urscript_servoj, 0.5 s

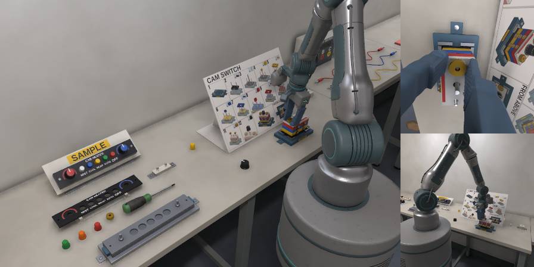R joints 25 28 126 8 20 61, 447 -184 91, 12 -1 -99, 99 -6 13, 29. Torso joints 169. Base. Camera -475 775 956, 69 -42 -59, -52 -86 0
servoj([0.4397, 0.4801, 2.2025, 0.1348, 0.3420, 1.0689])
rq_move(172)
set_torso([0.169])
set_base([0.000, 0.000, 0.0000])

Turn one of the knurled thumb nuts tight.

servoj([0.4693, 0.4997, 2.1601, 0.2871, 0.4766, -0.0851])
set_base([0.000, 0.000, 0.0002])
